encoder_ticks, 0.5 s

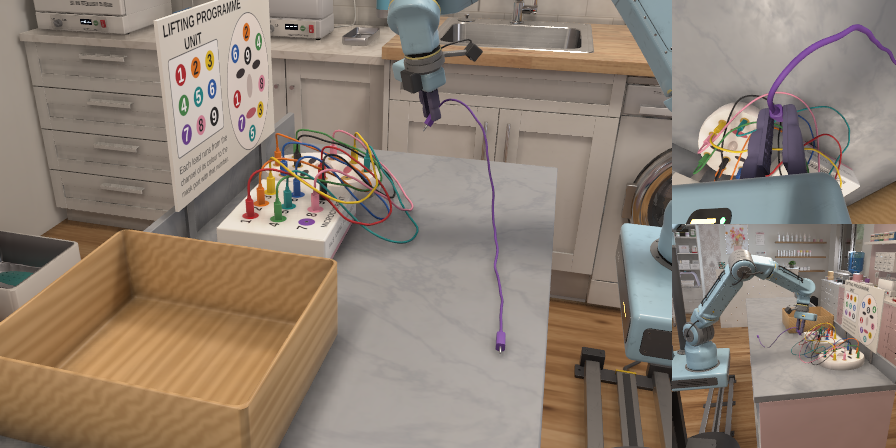R joints 40 37 54 97 -67 93 -48, 532 -75 178, -18 -20 -96, -73 68 0, 11. Torso joints 506. Base. Camera 342 1142 554, 26 -86 -44, -96 -29 0
2501,2468,2666,3151,1283,3110,1498,11,506,0,0,2048

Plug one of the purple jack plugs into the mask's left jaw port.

2334,2496,2577,3056,1128,3227,1252,0,506,0,0,2048
